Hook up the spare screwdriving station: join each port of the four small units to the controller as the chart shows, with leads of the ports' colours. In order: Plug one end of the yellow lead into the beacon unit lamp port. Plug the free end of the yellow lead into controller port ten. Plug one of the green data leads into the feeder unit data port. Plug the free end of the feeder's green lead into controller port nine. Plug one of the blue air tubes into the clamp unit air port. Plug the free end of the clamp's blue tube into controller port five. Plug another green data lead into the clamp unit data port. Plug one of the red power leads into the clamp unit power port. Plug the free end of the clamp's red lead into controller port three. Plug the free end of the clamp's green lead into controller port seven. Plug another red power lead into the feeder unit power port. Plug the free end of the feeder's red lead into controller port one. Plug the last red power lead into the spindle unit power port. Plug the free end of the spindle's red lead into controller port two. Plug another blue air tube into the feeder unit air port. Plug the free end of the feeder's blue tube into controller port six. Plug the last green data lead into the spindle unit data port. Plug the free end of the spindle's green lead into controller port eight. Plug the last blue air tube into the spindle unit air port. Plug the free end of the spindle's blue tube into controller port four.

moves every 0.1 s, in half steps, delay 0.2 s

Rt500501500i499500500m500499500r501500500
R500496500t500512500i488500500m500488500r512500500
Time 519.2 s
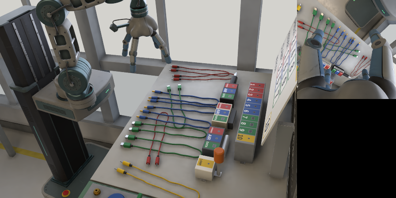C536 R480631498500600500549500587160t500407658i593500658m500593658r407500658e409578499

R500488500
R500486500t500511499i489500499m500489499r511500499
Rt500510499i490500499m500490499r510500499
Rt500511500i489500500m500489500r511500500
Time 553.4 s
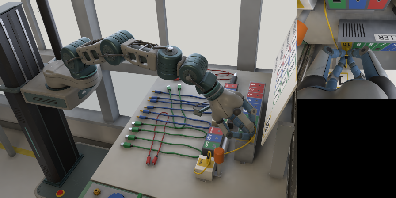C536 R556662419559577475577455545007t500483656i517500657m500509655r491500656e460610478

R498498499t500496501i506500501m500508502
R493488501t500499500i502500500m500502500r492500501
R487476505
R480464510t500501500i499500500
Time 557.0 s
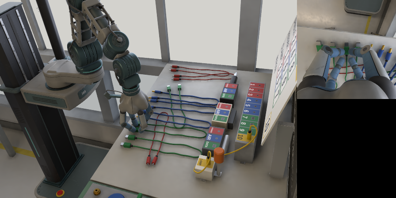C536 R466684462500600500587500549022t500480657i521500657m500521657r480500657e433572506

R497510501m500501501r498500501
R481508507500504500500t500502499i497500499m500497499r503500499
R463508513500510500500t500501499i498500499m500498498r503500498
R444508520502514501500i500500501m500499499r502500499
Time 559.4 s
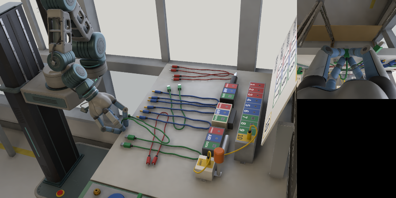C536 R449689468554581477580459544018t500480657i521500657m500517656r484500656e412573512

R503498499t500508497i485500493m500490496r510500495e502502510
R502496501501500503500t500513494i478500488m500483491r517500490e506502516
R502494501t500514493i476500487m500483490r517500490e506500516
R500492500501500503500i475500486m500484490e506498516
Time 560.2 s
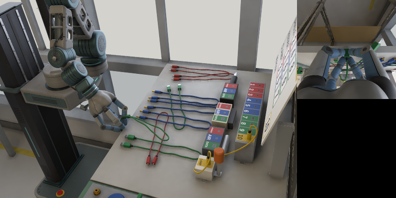C536 R449686468552583479581461543013t500482656i520500657m500514654r487500654e413572517

R526460488498500499500i470500482m501480488r520500488e511494529
R539462483497500492500t500518490i469500481m501479487r520500487
R539470483496500489500
R530478488497500492500
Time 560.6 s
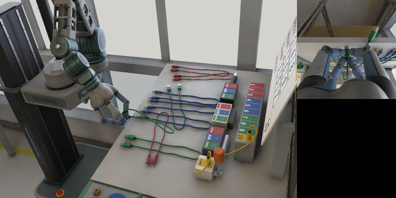C536 R453677467550584479582462543013t500482656i520500657m500514654r487500654e416570526

R516486494
hold
R501500498499500497500i469499480m501480487r519499488
Ri469499480m501480488
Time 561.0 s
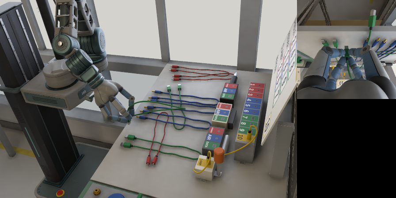C536 R458673465554581478580459543013t500482656i520500657m500514654r487500654e417570527

Ri469499480m501480488
Ri469499480m502480488
Ri468499480m502480488r519499489
R503494499i468499480m502480488r519499489
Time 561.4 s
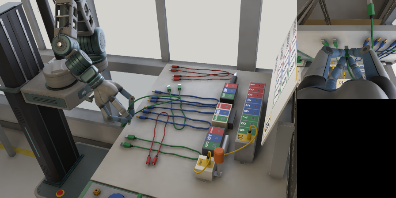C536 R458673465555581477580458544013t500482656i520500657m500514654r487500654e417570527

R513476495i468499480m502480488r519499489
R526460488i471500482m500478486r521500486
R546450473
R563450459503500499500
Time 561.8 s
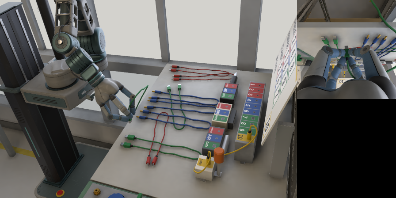C536 R460670464555581477580458543013t500482656i520500657m500514654r487500654e417570528

R577466445
R583482437502500496500
R586490434503500495500t500519489i468500480m500476484r523500484
R586492434501500494500t500522487i464500476m500473481r527500481
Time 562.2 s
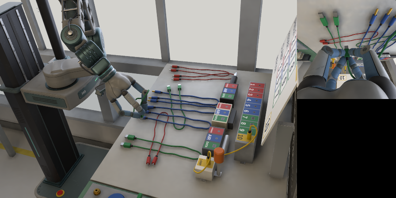C536 R474661455555581479580457543012t500482656i521500657m500513654r488500654e421570526

R590494441500500496500t500524485i460500472m500470478r529500478
R592496450500500496500i459500471m500471478
R593500467502500496500
R592502484502500496500
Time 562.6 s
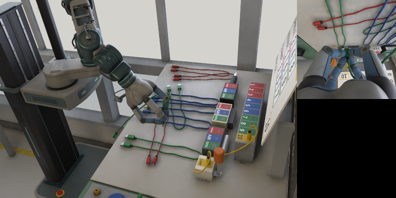C536 R494660441557580480578455543008t500484655i522500658m500511653r490500653e428575512

R588504502
R585504518
R580506531
R579508539t500522486i460500471m500473479
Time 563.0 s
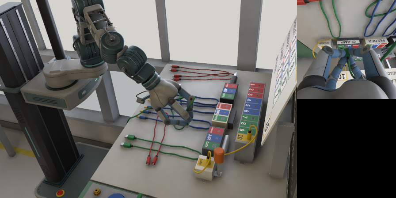C536 R513660439558579482578453542007t500484655i522500658m500511653r490500652e437580504

R575510542t500520488i463500475m500476482r524500482
R570508540t500515492i469500481m500482488r518500488e535520523
R554510535
R538514531t500516491m500481487r519500487
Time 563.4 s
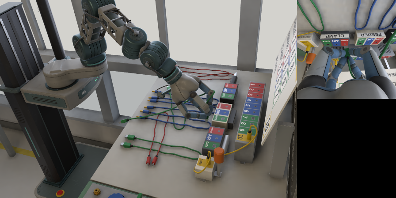C536 R530662447558579481577453542007t500484655i522500658m500511653r490500653e445583507

R531516528t500515492m500482488r518500488
R527518526
R525518527
R520516523
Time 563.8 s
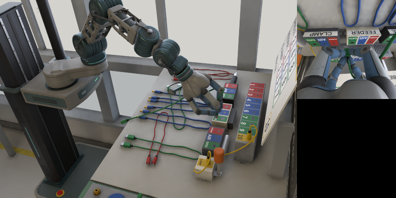C536 R538665453558579481577453542008t500484655i522500658m500511653r490500653e451586510

hold
R503502504
hold
hold
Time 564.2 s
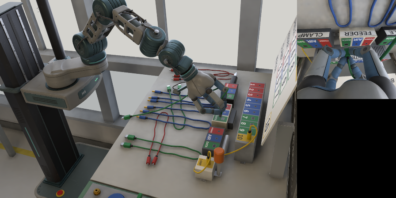C536 R542668457559579481577453542008t500484655i522500658m500511653r490500653e454588512

hold
hold
hold
hold
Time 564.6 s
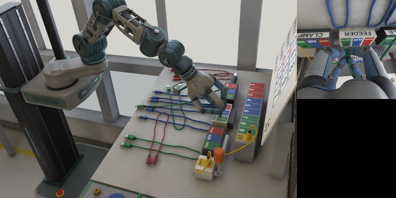C536 R542668457559579481577453542008t500484655i522500658m500511653r490500653e453588512

hold
hold
hold
hold
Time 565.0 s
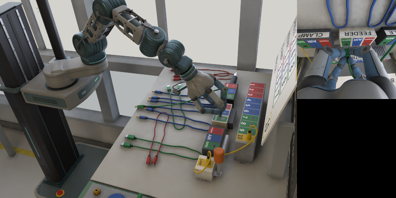C536 R542668457559579481577453542008t500484655i522500658m500511653r490500653e453588512

R502502496506498501500
R505506494513496501500
R507508490513494500500t500517491i467500480m500480487r520500487
R505508494511494501500t500516492i469500482m500482488r518500488
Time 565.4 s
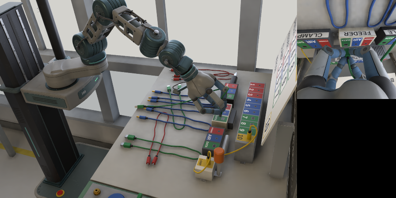C536 R542668457558580484577452542008t500484655i522500658m500511653r490500653e454588511

R504508497506496501500
R501510498i469500481m500481488
R503506499503500499500
R503502499
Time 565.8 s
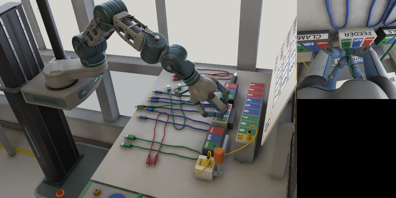C536 R543670456558581491576450541008t500484655i522500658m500511653r490500653e455591505

R504502497
R504504500
R502506501
R499508502
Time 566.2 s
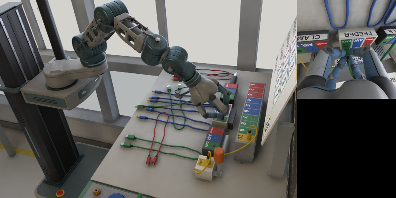C536 R544671456558581492576449540008t500484655i522500658m500511653r490500653e455592504

R498508499t500517490i466500479m500479486r520500486
R500506500t500520488i463500476m500476483r524500483
R500506500t500522486i460500472m500473479r527500480
Rt500523485i458500470m500471477r528500478
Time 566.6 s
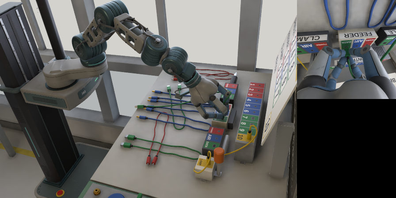C536 R544672456559581491576449540008t500484655i522500658m500511653r490500653e455592504

R500506500m500471478
R501514498499500497500
R503522499500500496500
R504526500500500496500
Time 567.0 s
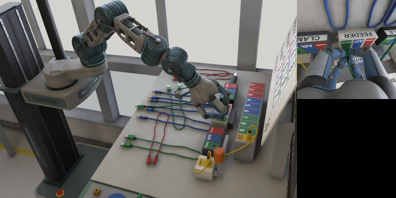C536 R544672456559580491576449541007t500485655i522500658m500511653r491500652e455592504

R504530500500500496500
R504530500
R504522500
R502514501
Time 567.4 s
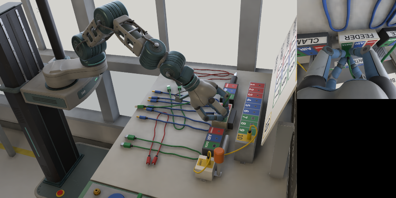C536 R544674456562578491574446541006t500485654i522500658m500511653r491500652e455593503

R500506500
R497500501
R496494500
hold
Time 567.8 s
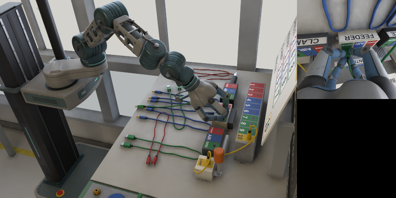C536 R544674456562578491574446541007t500485655i522500658m500511653r491500652e455593503

R497494501
hold
R497494501
hold
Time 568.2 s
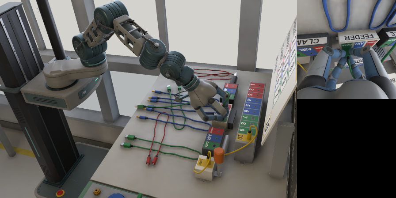C536 R544674456562578491574446541006t500485655i522500658m500510653r491500652e455592503

hold
R498498499
R500502500t500522487i459500471m500472479r527500480
Rt500515492i468500480m500481487r518500488
R500498500t500500499i487500493m500500499r499500499
Rt500490502i502500499m500514504r485500504
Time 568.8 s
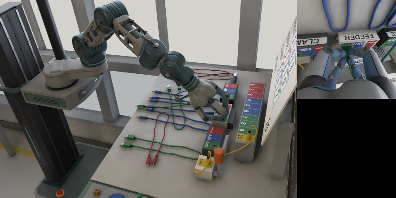C536 R544674456562578491574446541006t500485655i522500658m500511653r491500652e455592503

Rt500489503i504500500m500516505r482500505
Rt500489503i504500500m500517505r483500505
R498496499t500495501i504500500m500513503r492500502
R491490500t500495501i501500500m500509501r498500501
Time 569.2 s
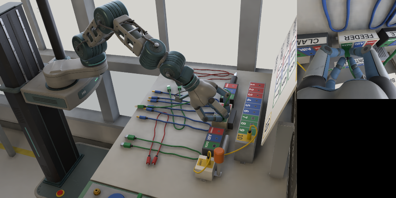C536 R544674456562578491574446541023t500477656i524500657m500520656r480500655e455592503

R486478502r501500500
R478462505t500499500
R469456510499500502500t500502500m500501500
R447462524498500510500m500499500
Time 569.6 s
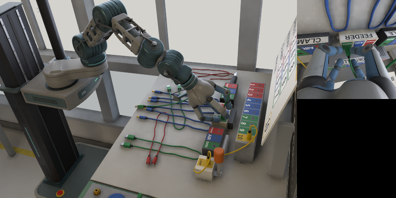C536 R542671456562578491574446541041t500472658i527500658m500531658r473500658e453591504

R426476540499498517500m500498500
R412490551498498523500m500496500
R406498555499498526500m500496499
R405502557500498529500m500496499
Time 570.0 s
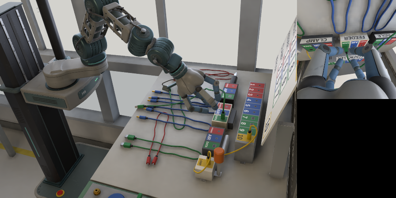C536 R531664461557581490577451542039t500473658i527500658m500531658r473500658e446582512

R404502559500500529500
R404502559498500528500
R404502559498498528500
R405502557500498529500e467484566
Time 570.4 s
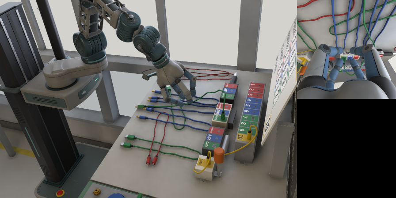C536 R510664473542590490584466543035t500473658i527500658m500527657r473500657e438574526

R405506557500500529500
R409516557502498529500
R417530549506498529500
R431550538511500527500
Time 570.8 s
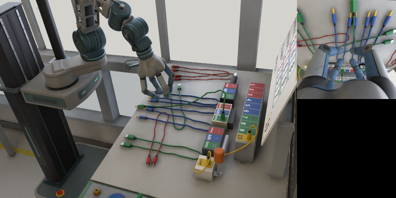C536 R490664485524596489588483544034t500473658i527500658m500527657r473500657e430570540

R446562530513500524500
R464558521511500519500
R476546513509500513500
R488526507506500507500
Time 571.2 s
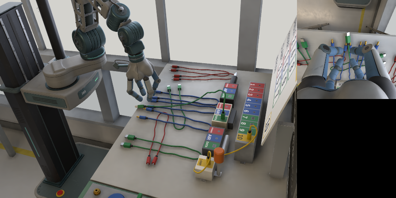C536 R474674494506600495590496544034t500473658i527500658m500527657r473500657e429570543

R496508503503500504500
hold
hold
R499500497497498492500
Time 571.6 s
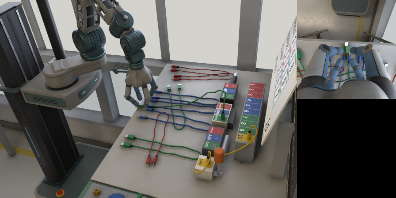C536 R471680497500600500590500544034t500473658i527500658m500527657r473500657e432571539

R496502498496496485500
R494502499493496477500
R494502499492496470500
R494500499491494467500
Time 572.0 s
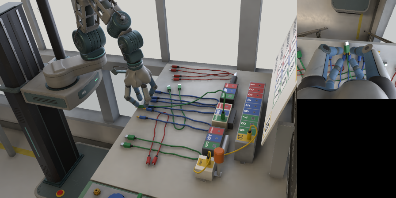C536 R471680496505600498589496545034t500473658i527500658m500527657r473500657e430570540

R494502499491494467500
R494502499491494467500e476500513
R495502497491494467500
R496502500493494472500
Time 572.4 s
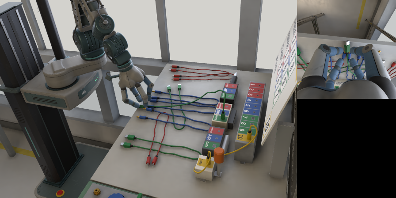C536 R470681496528596493584479550034t500473658i527500658m500526657r473500657e424568544

R496504498494496480500t500505500i495500500m500495500r505500500e485506491
R496510498496498489500
R496512503498500495500t500505500i495500500r505500500
R501510498t500502499i497500499m500498499r503500499
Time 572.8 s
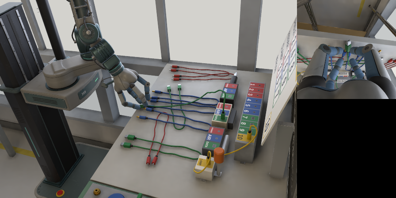C536 R470681495547588489577466554032t500474658i526500658m500526657r474500657e420569543

R501506498t500504498i495500498m500495498r505500498
R499504502i495500498
R500508500e496508498
R501510498t500498501i500500501m500501501r499500501e496510498
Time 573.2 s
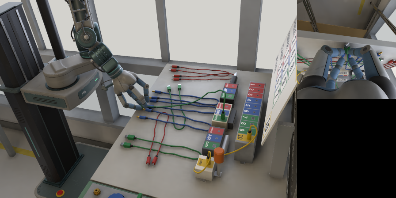C536 R470683495549586488576464555022t500480657i521500657m500521657r479500657e420570541

R497510501501500503500t500500501i499500500m500499500r501500500e499508497
R496508500503504508500e502504505
R493508501504506515500i499500499r502500499
R487508500507510523500i499500500r502500499
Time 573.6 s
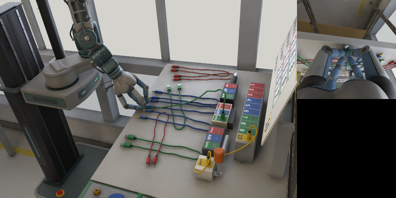C536 R470684495549587488576465555018t500482656i517500656m500519656r481500656e419571541

R482510500511512529500
R480510500511514532500m500499500
R480510500511514532500
R482510500509512528500
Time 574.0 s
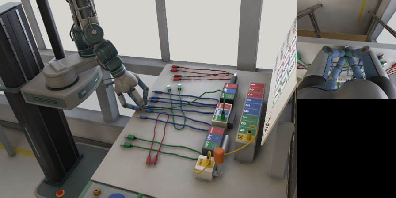C536 R467685495535593490583474548016t500482656i516500655m500517656r483500655e421571544

R487510500506508520500
R488512501503506508500
R488512501497504496500
R488514503492502485500
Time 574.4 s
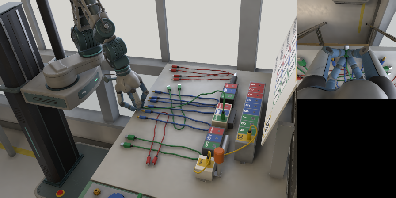C536 R464685495516598494591487540016t500481657i516500655m500517656r484500655e425571543

R489516504490500475500
R489518504488500470500
R492520503487500467500e470506493
R497516501487500467500e467512486
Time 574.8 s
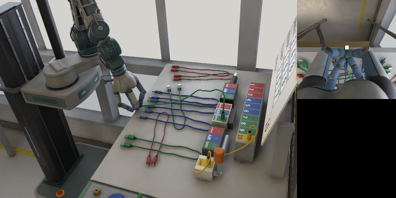C536 R462686496526596489590480540017t500481657i516500655m500517656r483500655e422570545

R499506502487500467500e464516483
R500504500490500473500t500504498r501500500
R503502499493500481500
R503502499494500490500
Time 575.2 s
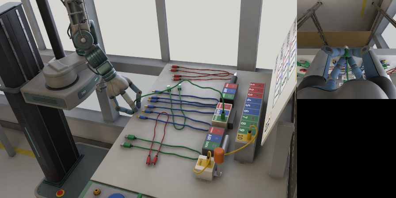C536 R461689496547586481583464542018t500479658i519500657m500517656r484500655e415572543

R505500498t500503499
R505500498
hold
hold
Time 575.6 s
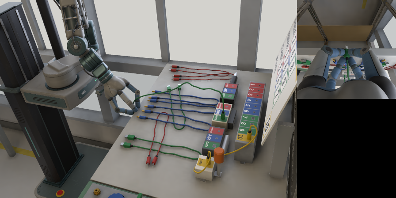C536 R460689496554581477580459544018t500480657i520500657m500517656r484500655e412574541

R505498498t500506498i491500496m500495498r505500498
R505496498500500500500
R503494499502500501500
R503492499i491500496r502500499
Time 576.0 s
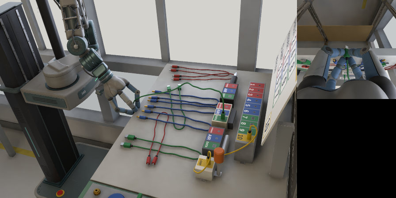C536 R460689496554581477580459543016t500480657i519500657m500515655r486500655e412574541

R503486499501500503500t500506497i490500496m500497498r502500499
R503476499502500505500t500507496i489500495m500496497r503500498
R505468498503500508500i488500495m500494497r505500498
R509460495503500508500t500507497i489500494m500493496r507500496
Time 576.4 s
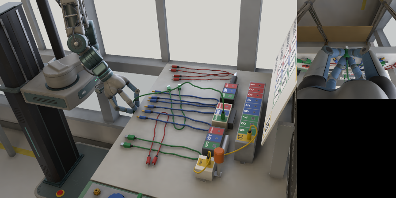C536 R460686496552583478581460543014t500481657i518500657m500514655r487500654e412573543

R521458492502500501500i489500494m500492496r509500495
R535460486498498495500t500506497i488500494m500491495r510500494
R541468484495498491500t500507497i488500494m500490495r511500494
R536474484496500489500t500508497i487501493m500489494r512500493
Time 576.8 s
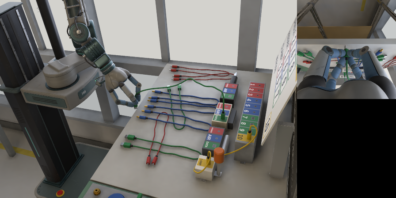C536 R463678495550584479582462542011t500483656i516500656m500514654r487500654e413570550

R522482491t500508496i485501492m499488493r513500492
R509492495499500497500t500509496m499487493r514501492
Rt500510495i483501491m499486492r515501491
Ri482501490m499485491r516501490
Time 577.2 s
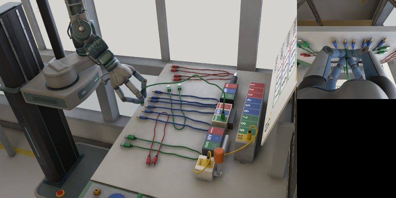C536 R470673492554581478580459543010t500484656i515500656m500513654r488500654e414569551

Rt500511494i481501489m499484490r517501489
R489502495t500513493i479500488m500483490r517500490
R473508483501500503500t500514492i478500487m500482489r518500489
R453514469503500508500t500515492i477500486m500481488r519500488e491508478
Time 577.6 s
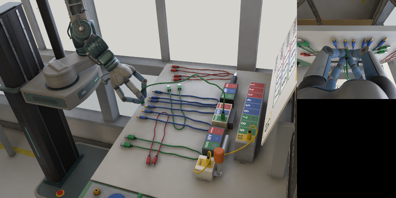C536 R470673492554581478580459544010t500484656i515500655m500513654r488500654e414569551

R436518457506500512500e491508467
R425522453505500513500t500516491i475500484m500479486r521500486e500506458
R423526448505500513500e506502450
R439528460508500517500t500517490i473500482m500477485r523500485e511502452
